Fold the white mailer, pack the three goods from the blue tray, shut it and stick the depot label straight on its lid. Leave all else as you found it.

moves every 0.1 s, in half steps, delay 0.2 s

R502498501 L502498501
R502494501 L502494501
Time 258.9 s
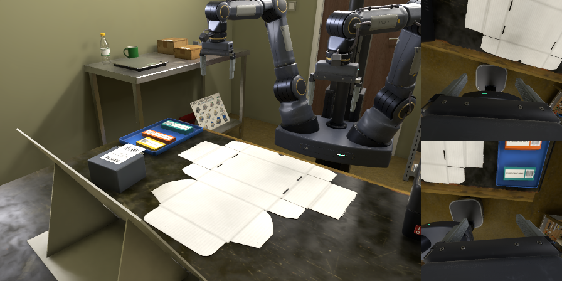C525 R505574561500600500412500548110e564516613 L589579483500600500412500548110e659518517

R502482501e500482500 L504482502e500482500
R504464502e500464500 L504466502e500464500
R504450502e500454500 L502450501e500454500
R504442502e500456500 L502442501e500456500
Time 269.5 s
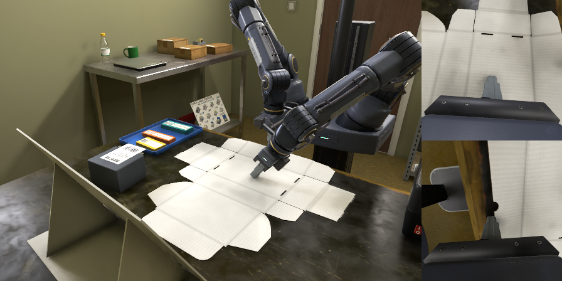C525 R550620501501600501437501422000e529512558 L531625461457584533563501578000e621537462

R456470442482502483500
R453492440484502484500 L506514510502502496500
R455514444487502486500
R461528451490502493500
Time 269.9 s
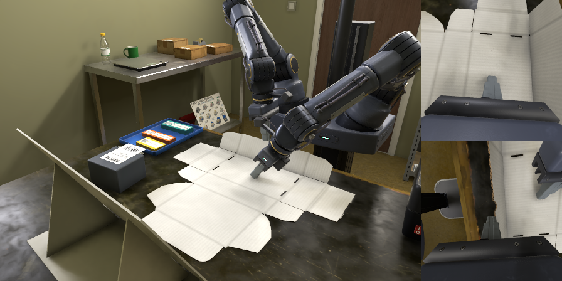C525 R543611492513599490437501422000e523514564 L531625461457584533563502578000e621537462

R467538459495500497500
R475546470
R483548481
R490540493
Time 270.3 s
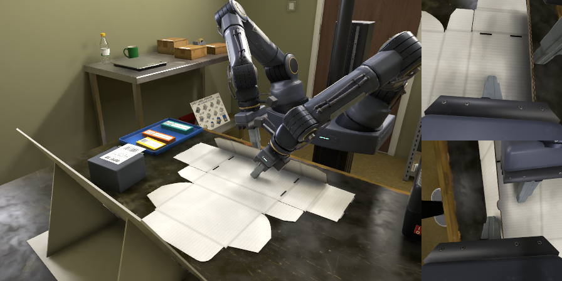C525 R535615482520597484437500422000e517522560 L531625461457584533563501578000e621537462

R495536497
R500514504
R509472516504500502500
R521436532504500505500
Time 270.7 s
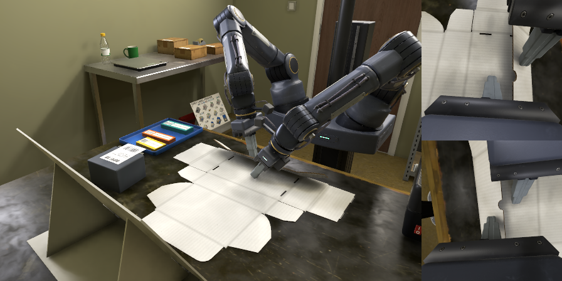C525 R533619479520597483437500422000e515525557 L531625461457584532563502578000e621537462

R530414541505500507500
R517426564
R483460593
R457484618498500499500
